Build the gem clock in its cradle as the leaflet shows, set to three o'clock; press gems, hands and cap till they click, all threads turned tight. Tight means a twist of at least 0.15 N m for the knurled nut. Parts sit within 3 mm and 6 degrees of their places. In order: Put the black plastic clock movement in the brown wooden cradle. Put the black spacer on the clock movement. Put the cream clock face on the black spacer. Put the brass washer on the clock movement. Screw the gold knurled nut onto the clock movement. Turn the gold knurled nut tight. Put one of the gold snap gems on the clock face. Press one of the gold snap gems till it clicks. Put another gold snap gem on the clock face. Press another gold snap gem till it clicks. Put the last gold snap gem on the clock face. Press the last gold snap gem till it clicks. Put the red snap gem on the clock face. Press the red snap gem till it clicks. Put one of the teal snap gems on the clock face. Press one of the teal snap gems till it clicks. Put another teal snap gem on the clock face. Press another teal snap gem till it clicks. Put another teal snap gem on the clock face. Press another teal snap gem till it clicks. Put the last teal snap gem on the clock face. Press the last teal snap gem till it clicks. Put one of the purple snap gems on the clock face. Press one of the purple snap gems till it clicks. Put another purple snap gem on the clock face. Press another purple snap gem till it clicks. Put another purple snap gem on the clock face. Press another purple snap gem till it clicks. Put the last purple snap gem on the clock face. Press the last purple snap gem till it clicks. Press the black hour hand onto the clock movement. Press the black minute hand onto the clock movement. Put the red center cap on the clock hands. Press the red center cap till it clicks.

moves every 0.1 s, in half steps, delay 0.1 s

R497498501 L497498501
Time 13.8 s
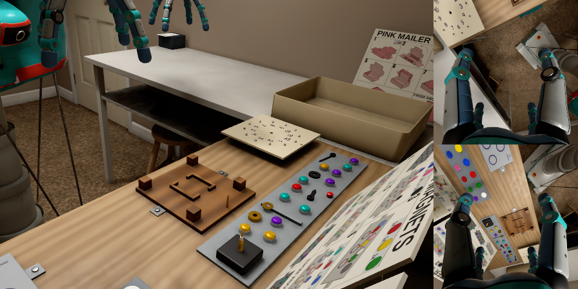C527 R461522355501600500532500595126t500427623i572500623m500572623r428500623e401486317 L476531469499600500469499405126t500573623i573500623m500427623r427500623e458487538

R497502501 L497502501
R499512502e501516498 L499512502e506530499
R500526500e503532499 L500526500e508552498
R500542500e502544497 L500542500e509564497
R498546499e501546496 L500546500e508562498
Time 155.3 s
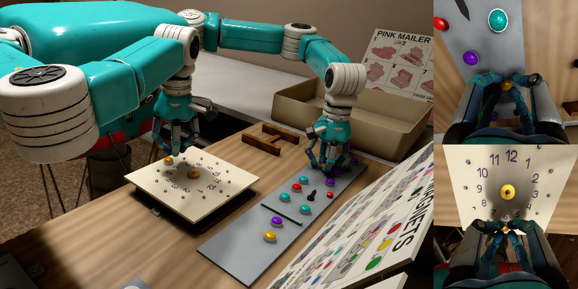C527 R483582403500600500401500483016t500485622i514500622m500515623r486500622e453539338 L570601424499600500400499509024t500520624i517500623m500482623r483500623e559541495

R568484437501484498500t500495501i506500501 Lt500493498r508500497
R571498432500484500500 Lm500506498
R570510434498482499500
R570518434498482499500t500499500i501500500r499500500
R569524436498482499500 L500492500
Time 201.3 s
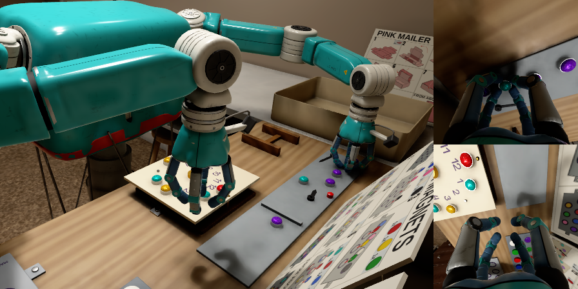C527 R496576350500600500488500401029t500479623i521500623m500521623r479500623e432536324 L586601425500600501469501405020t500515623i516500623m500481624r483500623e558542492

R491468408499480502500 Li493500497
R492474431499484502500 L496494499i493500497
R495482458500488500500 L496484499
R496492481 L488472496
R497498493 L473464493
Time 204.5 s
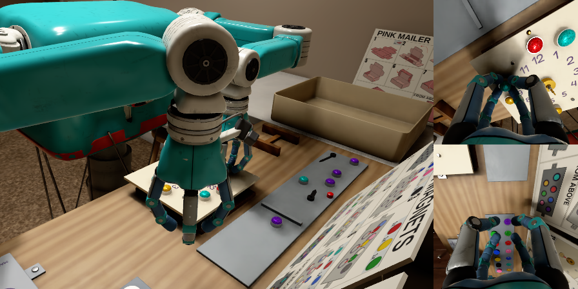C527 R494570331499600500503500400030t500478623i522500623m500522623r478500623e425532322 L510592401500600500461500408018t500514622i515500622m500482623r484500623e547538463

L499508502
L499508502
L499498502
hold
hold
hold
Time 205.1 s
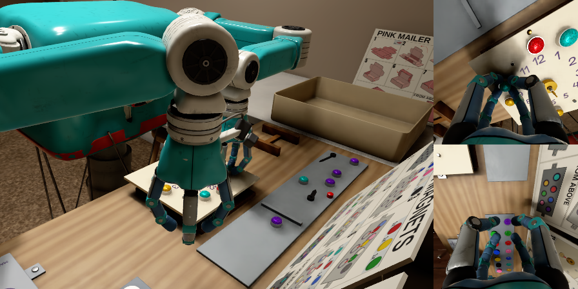C527 R494570331499600500503500400030t500478623i522500623m500522623r478500623e425532322 L510593401500600500461500408018t500513622i515500622m500482623r484500622e547538463

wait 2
L499496502t500497499i495500498m499506498r505500499
Lt500499499i498500499m500502499r502500499
Lt500501500i501500500m500499500r499500500
L499496502t500502500i502500500m500498500r498500500
L499486502t500503500i503500500m500496500r497500500
L499476504t500504500i504500500m500496500r496500500
L499480504t500504500m500497500r497500500
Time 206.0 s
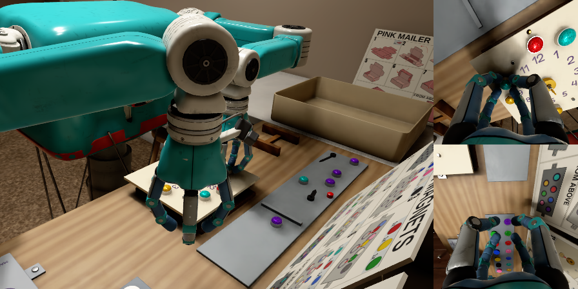C527 R494570331499600500503500400030t500478623i522500623m500522623r478500623e425532322 L510591401500600500461500408024t500516623i517500623m500480624r481500623e547538463

Lt500504500i503500500m500499500
Li502500500
Li502500500
Lt500496500i497500500m500505499r504500500
L497498501t500491500i494500500m500506499r505500500
L497500501t500496501i493500501m500506500
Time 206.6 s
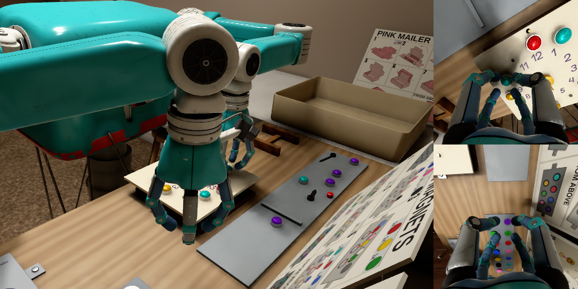C527 R494570331499600500503500400030t500478623i522500623m500522623r478500623e425532322 L510590401500600500461500408026t500519623i520500623m500479623r480500623e547537464

Lt500496500i496500500m500505500r505500500
L499502502t500497500i495500500m500505500r505500500
L499506502t500499500i498500500m500502500r501500500
L497512501t500495498i492500497m500507497r507500497
L497514501t500494497i491500496m500508496r508500496
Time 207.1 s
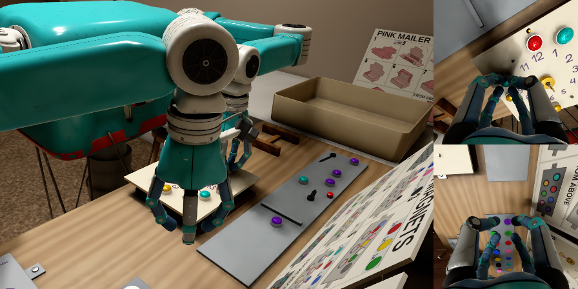C527 R494570331499600500503500400030t500478623i522500623m500522623r478500623e425532322 L510591401500600500461500408014t500513623i513500623m500486623r486500623e547537464

L497518501
Lt500496498
hold
hold
L502498504t500498499i496500498m500504498r503500498
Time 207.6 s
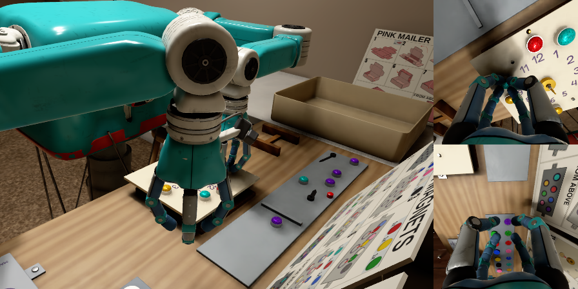C527 R494570331499600500503500400030t500478623i522500623m500522623r478500623e425532322 L510592401500600499461500408011t500511622i512500623m500486622r487500622e547538463

L509482504t500500501i499500500m500501500r501500500
L534474507t500501500i502500500m500498500r498500500
L559474509t500504500i505500501m500494501r496500500
L582490515t500510500i511500501m500491501r491500501
L598506517t500509501m500492501
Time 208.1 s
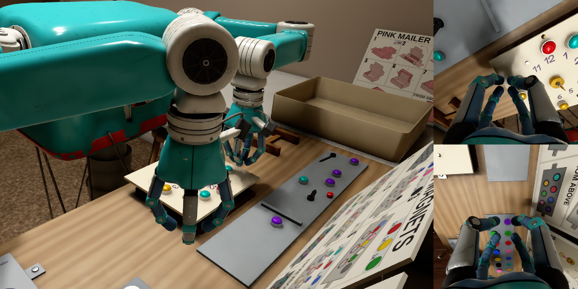C527 R494570331499600500503500400030t500478623i522500623m500522623r478500623e425532322 L519588403500600500461500408015t500513622i514500622m500485622r485500622e549536467

L603516516502500501500t500507501r494500501
L603522516
L595524514
L586522516t500501500m500499500
L558518511
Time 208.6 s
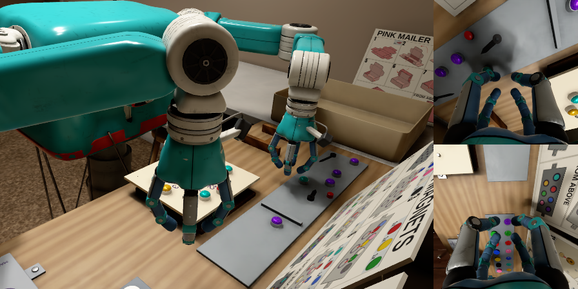C527 R494570331499600500503500400030t500478623i522500623m500522623r478500623e425532322 L547594407499600501461500408030t500522623i522500623m500478623r478500623e554538478

L534512507
L515506503
L503504502
hold
hold
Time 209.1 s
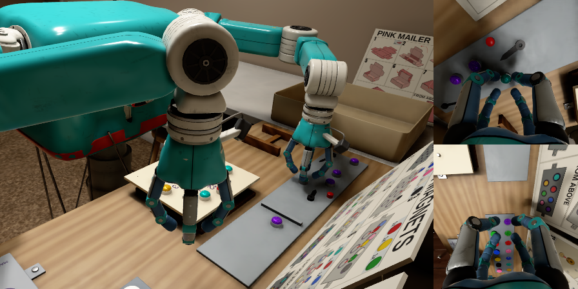C527 R494570331499600500503500400030t500478623i522500623m500522623r478500623e425532322 L554597408500600501461501408031t500522623i522500623m500478623r478500623e555540480

hold
L499502497
L501508496497500501500
L501512498
L501512503
L499512502
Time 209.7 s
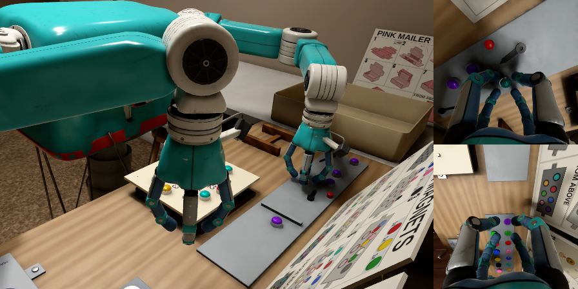C527 R494570331499600500503500400030t500478623i522500623m500522623r478500623e425532322 L554599407499600500461499408031t500522623i522500623m500478623r478500623e555541480

L497510501
L497506501
hold
hold
Lt500496500i496500500m500503500r504500500
L500502500m500504500
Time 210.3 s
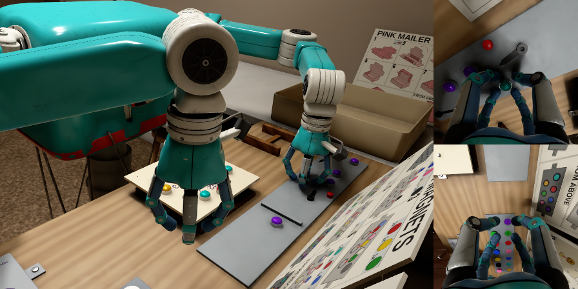C527 R494570331499600500503500400030t500478623i522500623m500522623r478500623e425532322 L554601407500600500461499408030t500521623i522500623m500478623r478500623e555543480

Lt500496500i495500500
Lt500496500i495500500m500504500r505500500
L499504502t500496500i495500500m500504500r506500500
Lm500504500
Lt500498499i494500498m500504499r506500498
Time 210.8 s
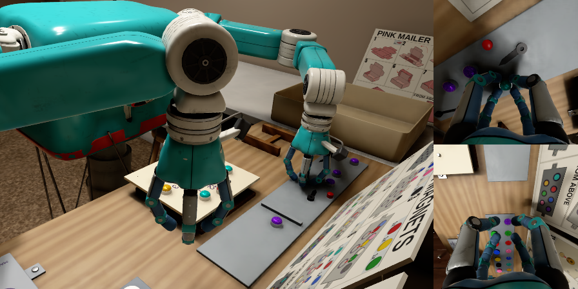C527 R494570331499600500503500400030t500478623i522500623m500522623r478500623e425532322 L554601407499600499461499408020t500516623i518500624m500483623r480500624e555543480

Lt500496497i492500496m500508496r508500496
Li494500496m500507496
L500502500t500494498i494500497m500508497r507500497
L500492500
L497482501r506500498
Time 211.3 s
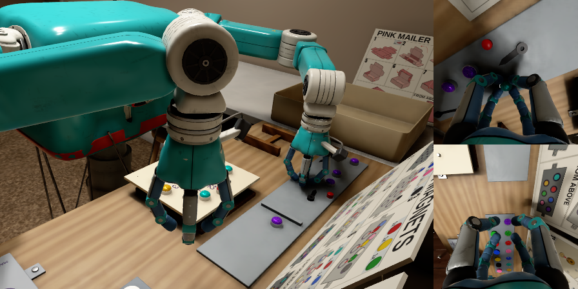C527 R494570331499600500503500400030t500478623i522500623m500522623r478500623e425532322 L554601408499600500461499408018t500515622i515500622m500484622r483500622e555543480

L487470501
L471460504
L442460506
L419468507
L405472507501500498500
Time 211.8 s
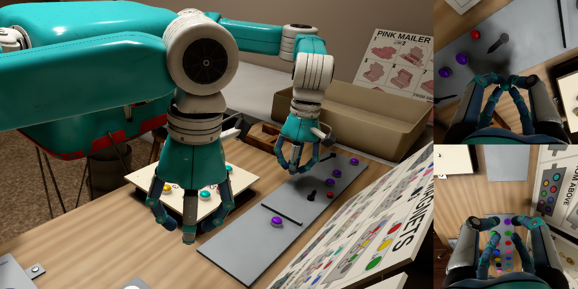C527 R494570331499600500503500400030t500478623i522500623m500522623r478500623e425532322 L545594408500600499461499408018t500515623i515500622m500484623r483500623e555539480

L399476508
L397478509
L394478509
L394484509
L397488509i494500498m501508496
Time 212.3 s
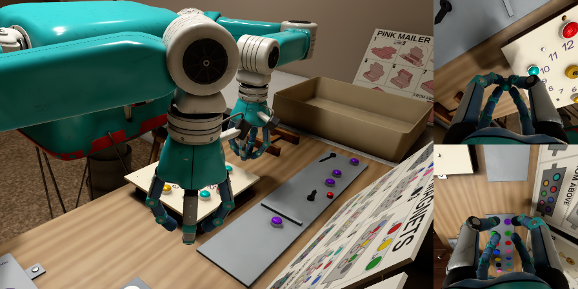C527 R494570331499600500503500400030t500478623i522500623m500522623r478500623e425532322 L517588410500600500461500408018t500515623i515500622m500484623r483500623e553536475

L395492508
L397498509
L407504508
L422508507
L449510504
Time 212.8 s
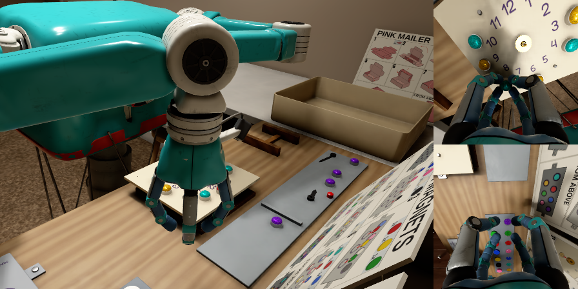C527 R494570331499600500503500400030t500478623i522500623m500522623r478500623e425532322 L491588412500600500461500408018t500515623i515500623m500484623r483500623e546535461

L473510503
L489508502
L497504501
hold
Lt500494497i495501498m501508497r505501499
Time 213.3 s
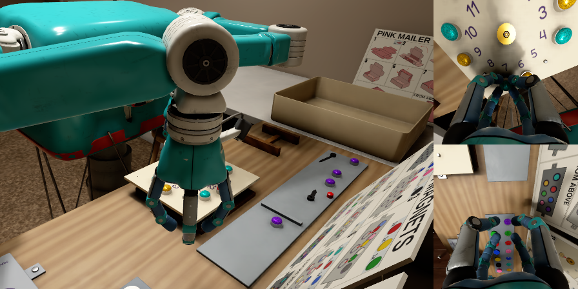C527 R494570331499600500503500400030t500478623i522500623m500522623r478500623e425532322 L485590413500600500461500408018t500515623i515500623m500484623r483500623e542537457

L499498502m501508497
Lm501508496
Lm501509496
L500500500m501509496
L500504500m501508496
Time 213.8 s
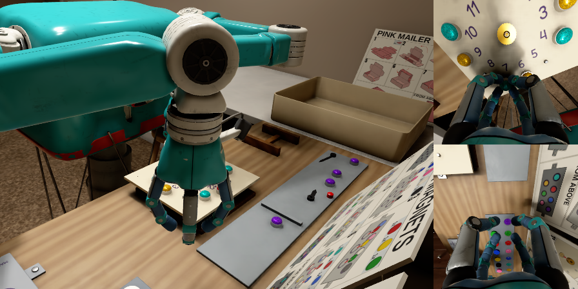C527 R494570331499600500503500400030t500478623i522500623m500522623r478500623e425532322 L485590413500600500461500408017t500515623i515500623m500484623r483500623e542537457

L500506500m501508496
L499506502i495501498m501508496r505501498
L499508502i495501498m501508496r505501498
L499508502i495501498m501508496r505501498
L499506502i495501498m502508496r505501498
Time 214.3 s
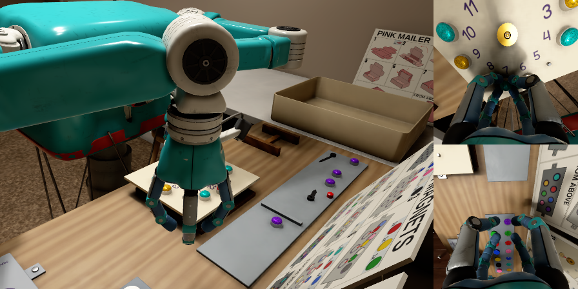C527 R494570331499600500503500400030t500478623i522500623m500522623r478500623e425532322 L486593413500600500461500408017t500515623i515500623m500484623r483500623e543538457

L499506502m502508496r505501498
L499496502m502508497
Lm502508497
Lm502508497
Lm502509496
Lm502509496
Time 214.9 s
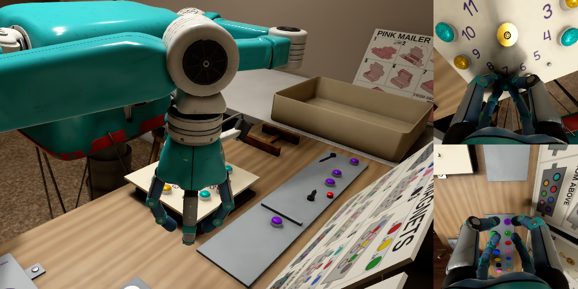C527 R494570331499600500503500400030t500478623i522500623m500522623r478500623e425532322 L486593413500600500461500408018t500515623i515500623m500484623r483500623e543538457

Li494501498m502509496
Lt500497499i497500499m501505498r503500499
Lt500499500i499500500m500501500r501500500
Lt500501500i501500500m500499500r499500500
Lt500503500i503500500m500497500r497500500
L499492502501500498500t500504500i504500500m500496500r496500500
L499482502t500504500i504500500m500496500r496500500
L496478502i504500500m500498500
Lt500502500m500499500
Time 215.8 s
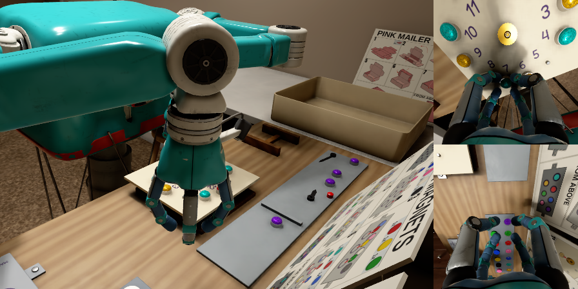C527 R494570331499600500503500400030t500478623i522500623m500522623r478500623e425532322 L486591413500600501461501408027t500520623i519500623m500480623r479500623e542537457

Lm500499500
Lt500501500
hold
Lt500495500i495500500m500505500r506500500
Lm500507500
L500500500t500495500i495500500m500505500r506500500
Lt500495500i494500500m500505500r506500500
